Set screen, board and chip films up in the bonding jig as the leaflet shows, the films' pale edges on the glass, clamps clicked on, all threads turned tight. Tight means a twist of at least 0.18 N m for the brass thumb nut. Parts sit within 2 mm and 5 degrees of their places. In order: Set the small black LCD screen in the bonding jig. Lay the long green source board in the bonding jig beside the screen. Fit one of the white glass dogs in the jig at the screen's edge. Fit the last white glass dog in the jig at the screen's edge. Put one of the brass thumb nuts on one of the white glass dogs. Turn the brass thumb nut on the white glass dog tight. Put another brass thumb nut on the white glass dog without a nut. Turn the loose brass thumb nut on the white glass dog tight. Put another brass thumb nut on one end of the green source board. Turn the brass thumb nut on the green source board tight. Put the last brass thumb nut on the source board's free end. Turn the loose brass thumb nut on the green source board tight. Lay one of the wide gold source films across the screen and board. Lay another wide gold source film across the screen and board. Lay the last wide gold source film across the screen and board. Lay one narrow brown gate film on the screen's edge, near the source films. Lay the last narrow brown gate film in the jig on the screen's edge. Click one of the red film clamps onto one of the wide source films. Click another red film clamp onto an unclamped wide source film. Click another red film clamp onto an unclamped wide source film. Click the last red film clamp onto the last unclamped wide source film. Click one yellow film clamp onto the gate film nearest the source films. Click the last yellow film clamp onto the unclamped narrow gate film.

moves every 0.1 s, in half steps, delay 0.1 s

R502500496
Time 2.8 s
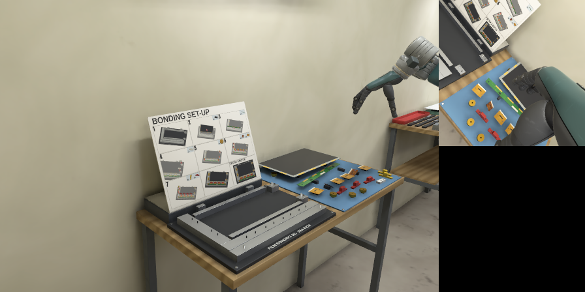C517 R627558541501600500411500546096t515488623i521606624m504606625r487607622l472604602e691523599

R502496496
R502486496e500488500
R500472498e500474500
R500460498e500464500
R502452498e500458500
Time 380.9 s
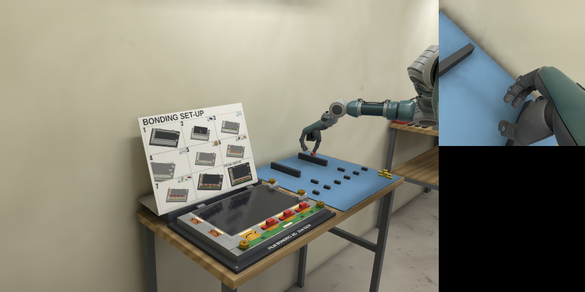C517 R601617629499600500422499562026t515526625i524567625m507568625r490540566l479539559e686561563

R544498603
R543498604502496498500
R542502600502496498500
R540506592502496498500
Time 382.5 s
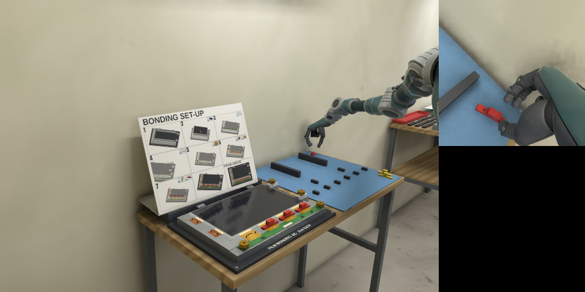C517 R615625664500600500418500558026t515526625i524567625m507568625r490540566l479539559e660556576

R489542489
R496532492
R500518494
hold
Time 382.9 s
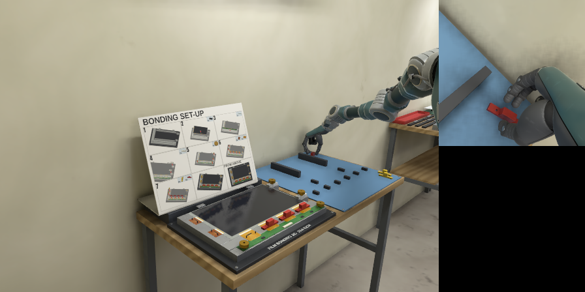C517 R613634663501600499418502558026t515526625i524567625m507568625r490540566l479539559e653558576

hold
hold
hold
Rt500504500i500498500m500498500
Rt500506500i500496500m500496500
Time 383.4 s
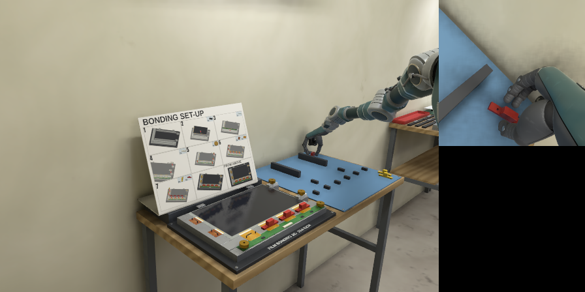C517 R613634663501600499418502558026t515526625i524567625m507568625r490540566l479539559e651558576

Ri500496500m500496500
Rt500505500i500496500m500496500
Rt500505500i500496500m500496500
Rt500505500i500496500m500496500
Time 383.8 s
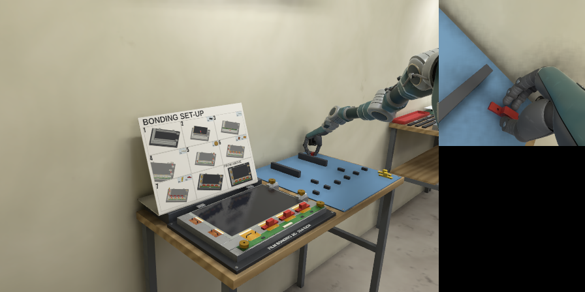C517 R613634663501600499418502558014t515533625i524562625m507563625r490540566l479539559e651558576

Ri500495500m500496500
Rt500501499i500497500m500498500
Rt501508497i499497499m499498499r500500499
Rt502517494i498495497m499495497r500500497l500500498
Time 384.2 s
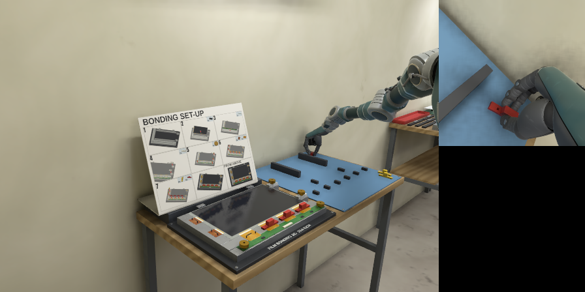C517 R613634663501600499418502558010t515535625i524559626m507560625r490540566l479539559e651558576

Rt502521492i498492497m499492496
Rt502519493r500500497l501500497
Rr500500497
Rt502517493i499490496r500500497l501501498
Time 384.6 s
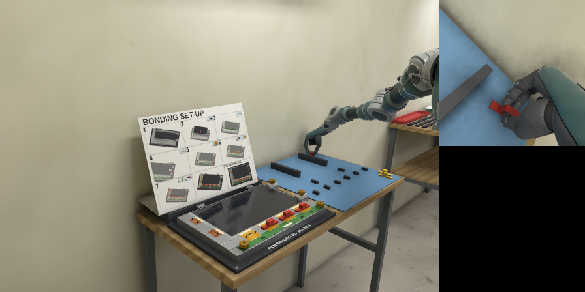C517 R613634663501600499418502558007t515538624i523560625m506560625r490540563l479539557e651558576

Rr500500497l500500498
hold
Ri498491497r500501497l500500498
hold
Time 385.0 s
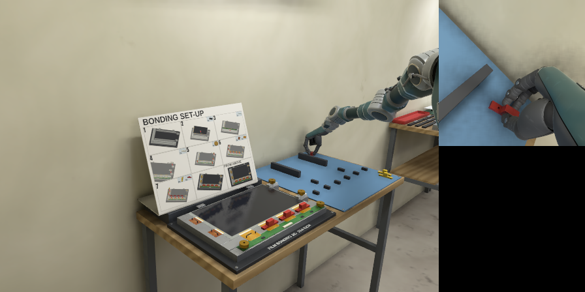C517 R613634663501600499418502558007t515538624i524559625m506560625r490540560l479539554e651558576

R500492492
R500476492r499501498l500501498
R502452492
R497434482
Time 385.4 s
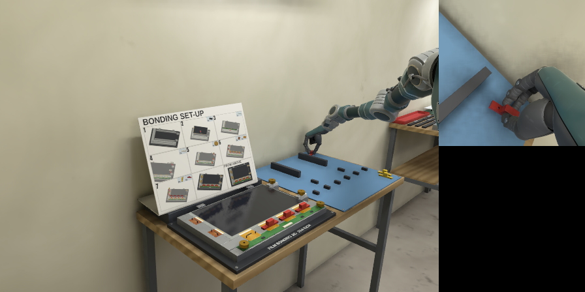C517 R613631663501600499418502558007t515538624i523560625m506560625r490541557l479540552e653558575

R486424463t501517494m500491496r500502499l500501499
R476434439500502500500
R463460416500504500500e571488484
R454484399
